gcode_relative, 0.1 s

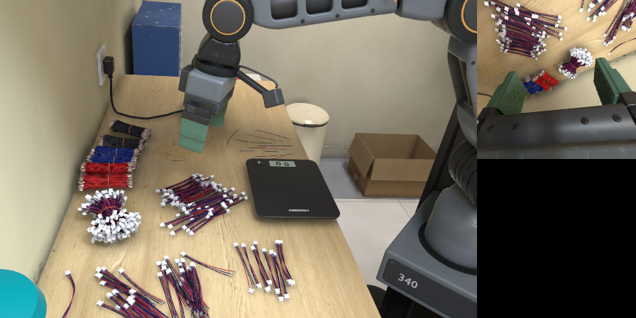R 393 -388 209, 10 -11 -99, 90 42 5, 94. Camera 848 30 523, -69 -51 -51, -63 77 8

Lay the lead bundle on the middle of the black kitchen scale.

G91 G1 X13.1 Y-6.1 Z-7.8 A-0.1 B-0.6 C-3.8 S94.0
